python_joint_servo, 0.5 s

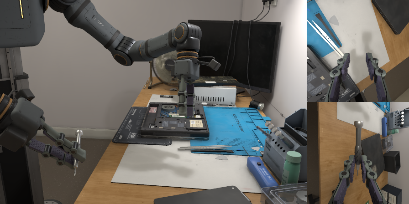R joints 35 -6 70 40 -89 -135, 630 -12 158, 19 71 -68, 53 51 68, 13. L joints 19 41 90 56 -92 24, 547 378 150, 27 -25 -93, 31 -89 33, 38. Torso joints 712. Camera 1118 -200 427, -75 59 -30, 62 78 0
right.servo_j([0.615, -0.096, 1.222, 0.696, -1.545, -2.358])
right.gripper.move(0.013)
left.servo_j([0.324, 0.723, 1.573, 0.971, -1.607, 0.413])
left.gripper.move(0.038)
torso.move(0.712)

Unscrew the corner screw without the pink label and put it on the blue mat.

right.servo_j([0.624, -0.092, 1.207, 0.701, -1.529, -2.588])
right.gripper.move(0.000)
left.servo_j([0.486, 0.398, 1.551, 0.896, -1.784, 0.305])
